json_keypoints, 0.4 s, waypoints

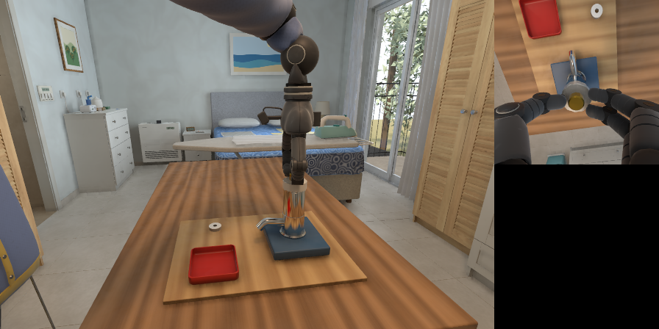R 837 90 995, 0 0 -100, 13 99 0, 32, tips 0 -28 159, 15 27 160, -15 26 160. Base. Camera 699 -468 1197, 5 96 -28, 100 -5 -1
{"arm": {"points": [836.1, 89.2, 1115.3, 833.2, 63.8, 995.2, 840.1, 115.4, 995.4], "thumb": [0.0, -27.9, 158.8], "index": [15.2, 26.9, 160.4], "middle": [-15.2, 26.4, 160.2]}, "base": [0.0, 0.0, 0.000]}

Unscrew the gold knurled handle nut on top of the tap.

{"arm": {"points": [836.5, 89.3, 1114.6, 816.6, 73.0, 994.5, 857.2, 105.8, 994.7], "thumb": [0.0, -28.3, 158.8], "index": [15.2, 27.3, 160.3], "middle": [-15.2, 26.7, 160.2]}}
